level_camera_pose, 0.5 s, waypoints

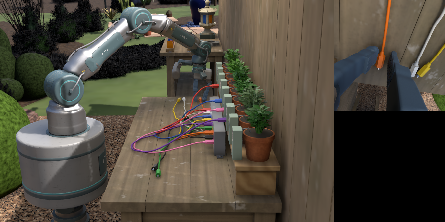R 130 595 1980, -7 100 1, -99 -8 7, 23. Base. Camera 610, -1 31 95, 100 3 0
R532649745493600501401492507023 B500500500

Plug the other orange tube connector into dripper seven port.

R531649745484599502402484507025
